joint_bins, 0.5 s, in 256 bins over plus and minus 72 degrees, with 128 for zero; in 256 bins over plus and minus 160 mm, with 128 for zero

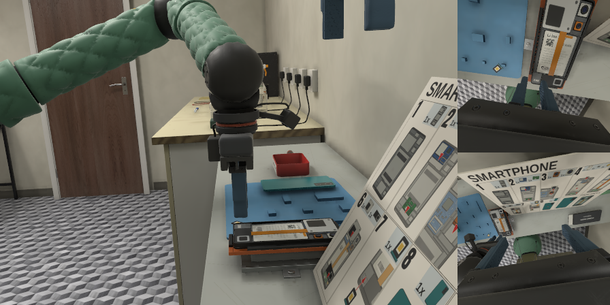R joints 126 48 -105 94 -66 100 -135, 771 -299 1177, 0 0 -100, 0 -100 0, 110. L joints 116 21 -111 108 110 -72 74, 673 -65 925, 0 0 -100, -10 -100 0, 26. Torso joints 515. Camera 643 -676 1147, 3 98 -22, 100 -4 -6

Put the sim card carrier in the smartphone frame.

128 128 128 128 128 128 128 255 126 135 129 132 123 127 95 59 129
